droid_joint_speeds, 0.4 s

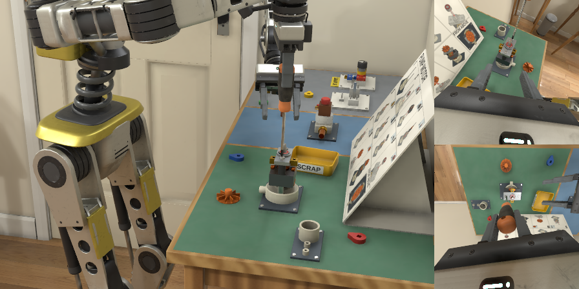R joints 103 18 -87 76 -80 99 -148, 496 -64 291, 0 1 -100, -45 89 1, 32. L joints 91 54 -112 117 -100 19 1, 443 65 156, 34 -71 -61, -90 -43 1, 60. Torso joints 472. Base. Camera 944 -1324 753, -39 82 -42, 90 43 1

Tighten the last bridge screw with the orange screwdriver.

[0.02, 0.01, -0.06, 0.03, 0.02, -0.06, 1.60, 0.80, 0.00, 0.00, 0.00, 0.00, 0.01, 0.00, -0.01, 0.45, -0.001, 0.000, 0.000, 0.000]
